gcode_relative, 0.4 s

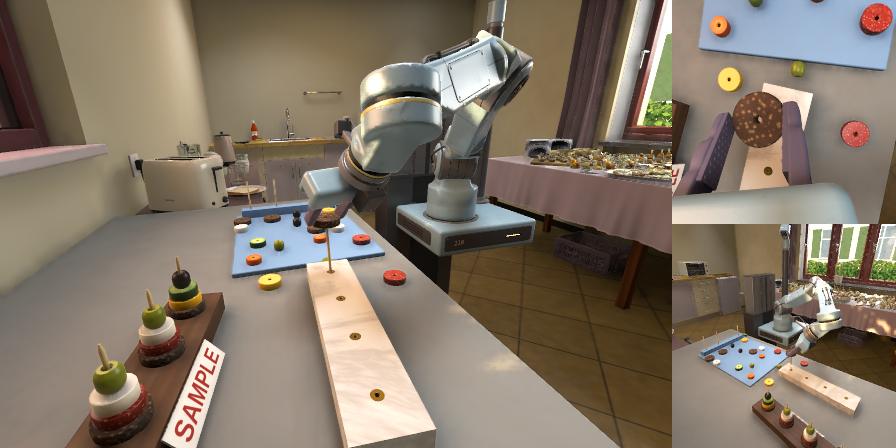R 447 -463 131, -63 -22 -74, -33 94 0, 43. Camera 903 -577 269, -92 22 -32, 24 97 -4

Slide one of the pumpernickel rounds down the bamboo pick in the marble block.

G91 G1 X0.1 Y0.9 Z-9.8 A0.0 B0.0 C0.0 S53.4
